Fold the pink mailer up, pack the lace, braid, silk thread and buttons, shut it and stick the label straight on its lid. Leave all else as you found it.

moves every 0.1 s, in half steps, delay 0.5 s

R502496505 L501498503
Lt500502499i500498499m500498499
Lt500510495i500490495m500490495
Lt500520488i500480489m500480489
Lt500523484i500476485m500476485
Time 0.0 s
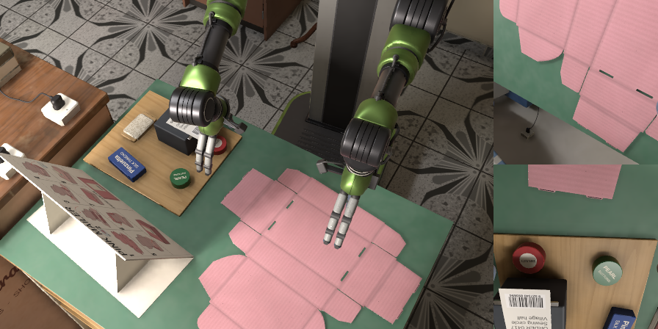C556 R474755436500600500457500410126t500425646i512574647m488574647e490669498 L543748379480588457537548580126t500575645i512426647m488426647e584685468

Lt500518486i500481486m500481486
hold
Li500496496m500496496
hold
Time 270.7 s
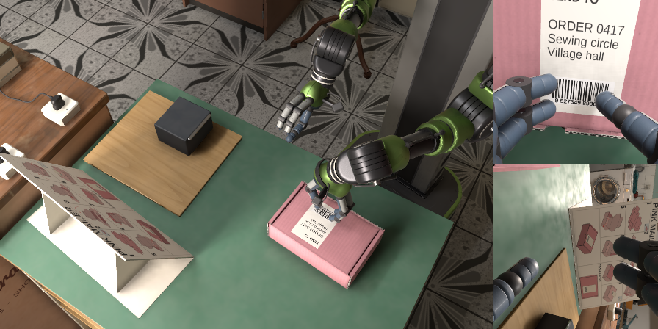C556 R517755445441537428477407471060t500461645i512538647m488538646e576737558 L539773401497599489421504561030t500524646i512477647m488477647e625738443

hold
Lt500502501
hold
hold
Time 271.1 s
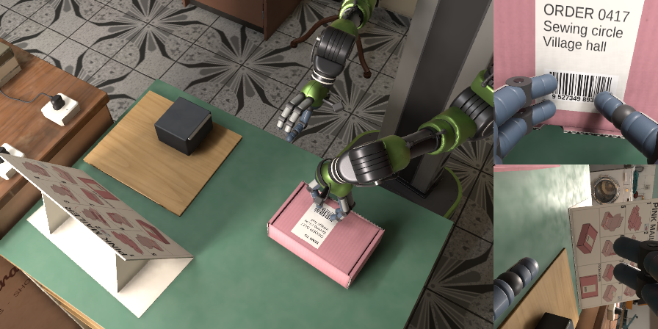C556 R517755445441537428477407471060t500461645i512538647m488538646e576737558 L540776403497599489421504561029t500523645i512477647m488477647e626738444

hold
Lt500502502
Lt500503502
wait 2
L510472498497498501500t500513501i500492500m500492500
L518432495498500504500t500524501i500483500m500483500
R503498499 L539402487496500514500t500533499i500477500m500477500
L561392481494500524500t500517499i500482500m500482500
L583400476493500530500t500505499
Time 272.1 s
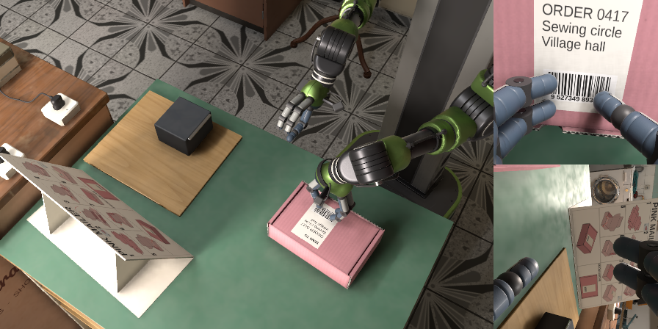C556 R517755445441537428477407471060t500461645i512538647m488538646e576737558 L540776403496599490421503561029t500523645i512477647m488477647e626738444

L593404474493502534500t500497500
L596408471492502536500
L591414473493502534500
L566438479494502524500
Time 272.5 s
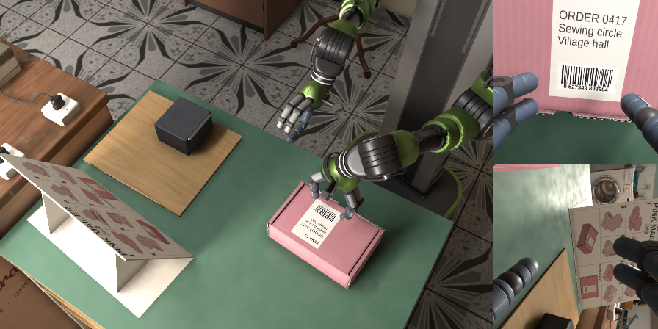C556 R517755445442537428477407471060t500461645i512538647m488538646e576737558 L543766401492599489421501561074t500550646i512459647m488459647e627738444

L537464490496500514500
R501500503 L514486498
hold
hold
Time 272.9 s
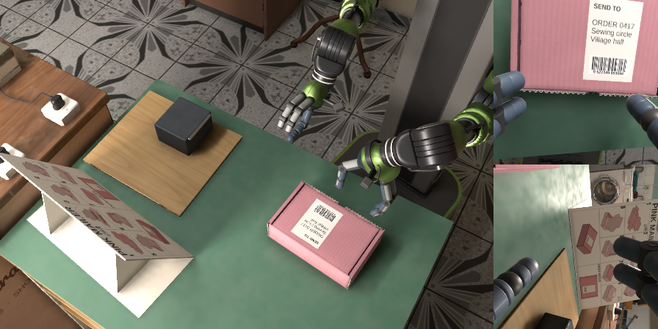C556 R518754445442537428477407471060t500461645i512538647m488538646e576737558 L557751397473595485422488562080t500550646i512452647m488452647e637740448

hold
hold
hold
hold
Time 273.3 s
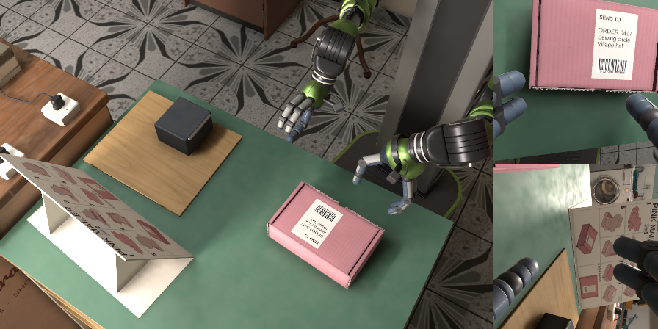C556 R517755445441537428477407471060t500461645i512538647m488538646e576737558 L563745395466592483423483562080t500550646i512452647m488452647e642741450

hold
hold
hold
hold
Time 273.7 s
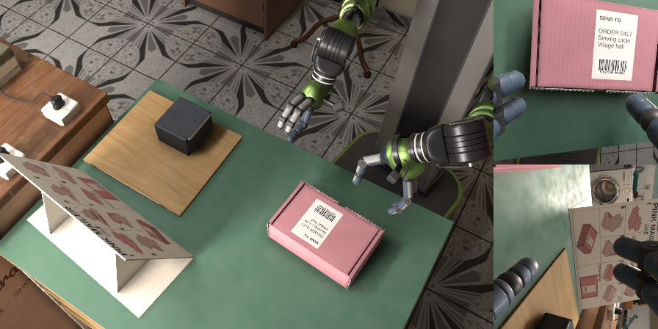C556 R517755445441537428477407471060t500461645i512538647m488538646e576737558 L563745395466592483423483562080t500550646i512452647m488452647e642741450

hold
hold
hold
hold
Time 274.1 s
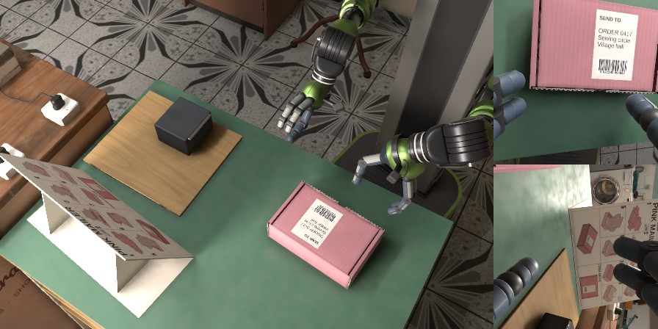C556 R517755445441537428477407471060t500461645i512538647m488538646e576737558 L563745395466592483423483562080t500550646i512452647m488452647e642741450

done
